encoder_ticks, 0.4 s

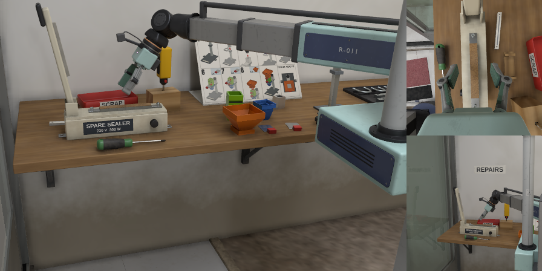R joints -39 90 141 141 29 -68 124, 626 599 904, 0 57 -82, 100 0 0, 68. Torso joints 605. Base. Camera -733 817 1296, 88 -31 -37, -32 -95 3
1603,3068,141,141,2373,1269,3454,68,605,0,0,2048

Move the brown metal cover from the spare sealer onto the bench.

1603,3054,141,141,2377,1279,3443,46,605,0,0,2048
